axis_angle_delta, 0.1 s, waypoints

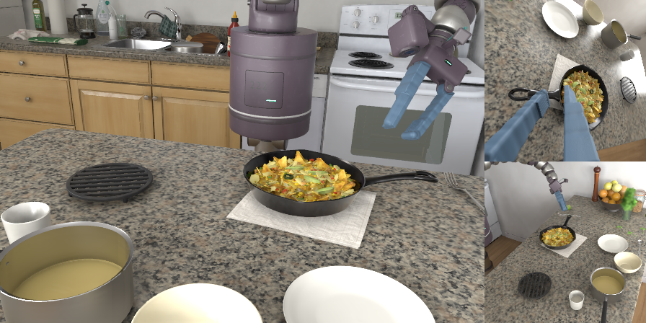R 630 359 1081, 57 -38 -73, 17 -81 56, 34. Camera 1511 262 1349, -89 -21 -39, -24 97 3

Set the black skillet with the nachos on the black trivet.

position: -0.1 0.1 -0.4; rotation: -0.48 0.24 0.84 9.5
